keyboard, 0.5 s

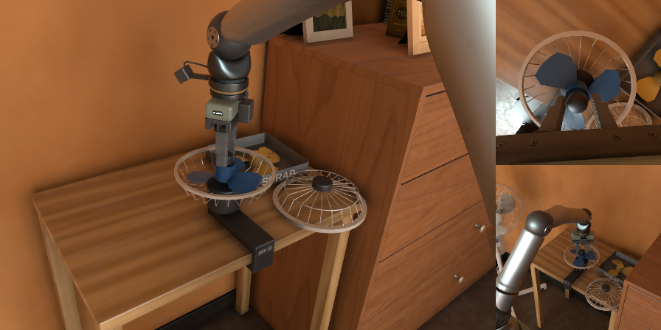R -20 378 705, 0 100 0, 25 0 97, 39. Camera 521, 3 49 87, 100 -6 0

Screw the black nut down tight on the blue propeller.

> q56
